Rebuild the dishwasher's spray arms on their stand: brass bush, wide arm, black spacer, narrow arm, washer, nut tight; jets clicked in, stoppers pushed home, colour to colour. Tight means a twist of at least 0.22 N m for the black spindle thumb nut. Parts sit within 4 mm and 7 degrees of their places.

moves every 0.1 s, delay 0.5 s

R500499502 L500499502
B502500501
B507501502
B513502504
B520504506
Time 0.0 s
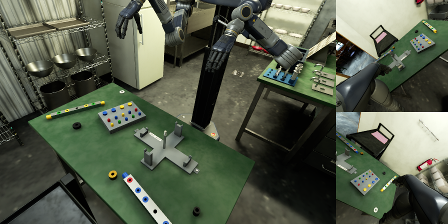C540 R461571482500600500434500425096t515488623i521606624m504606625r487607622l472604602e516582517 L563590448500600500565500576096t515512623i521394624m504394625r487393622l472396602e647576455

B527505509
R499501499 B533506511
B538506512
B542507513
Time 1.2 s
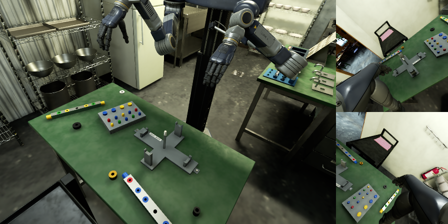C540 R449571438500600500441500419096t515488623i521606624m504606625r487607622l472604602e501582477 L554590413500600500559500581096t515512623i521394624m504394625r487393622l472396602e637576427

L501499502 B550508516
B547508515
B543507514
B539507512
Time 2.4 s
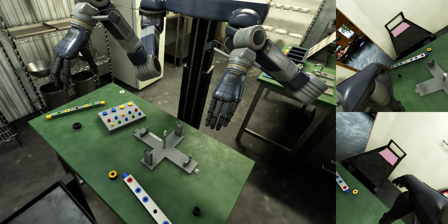C540 R439571368500600501452500412096t515488623i521606624m504606625r487607622l472604602e486582415 L546590357500600501547499588096t515512623i521394624m504394625r487393622l472396602e628576383

hold
hold
hold
hold
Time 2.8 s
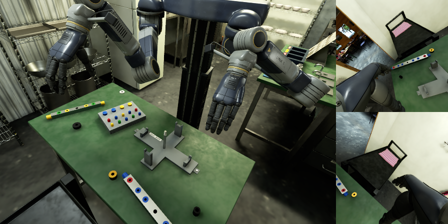C540 R439571366500600500453500412096t515488623i521606624m504606625r487607622l472604602e485582412 L546590355500600501547499588096t515512623i521394624m504394625r487393622l472396602e627576381

hold
hold
hold
R499501502 L499501501
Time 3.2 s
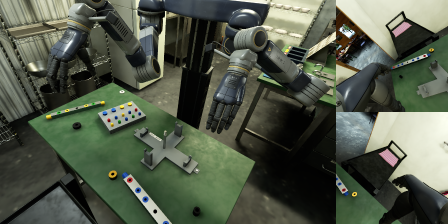C540 R439571366500600500453500412096t515488623i521606624m504606625r487607622l472604602e485582412 L546590355500600501547499588096t515512623i521394624m504394625r487393622l472396602e627576381

R499507501e499507500 L499507501e499507499
R499515501e499515500 L499514502e499515499
R500519501e500519500 L500518502e499519499
R500517502e500517499 L500517501e499518499
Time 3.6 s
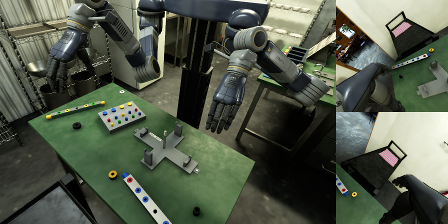C540 R439571366500600500453500412096t515488623i521606624m504606625r487607622l472604602e485582412 L546590356500600500547500588096t515512623i521394624m504394625r487393622l472396602e627576381

R500511502e499512499 L500511501e499512499
hold
hold
hold
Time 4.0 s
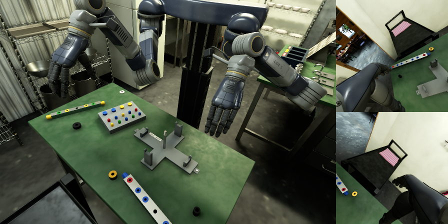C540 R439577366500600500453500412096t515488623i521606624m504606625r487607622l472604602e485588413 L546596356500600501547499588096t515512623i521394624m504394625r487393622l472396602e627582381

hold
hold
hold
Ri501500500r500495501
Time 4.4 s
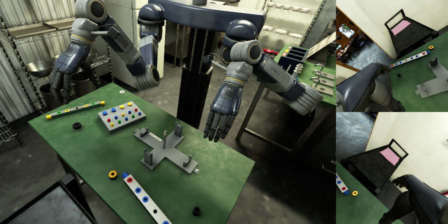C540 R439580366500600500453500412096t515488623i521606624m504606625r487607622l472604602e485591412 L546599355500600500547500588096t515512623i521394624m504394625r487393622l472396602e627585381

Rm501500500r500472499l501485506
Ri502500500m502500500r501440477l505454502
Rr502443452l507438477
Rr505469448l506455454
Rr502494470l504484459
Rr500499493l500499479
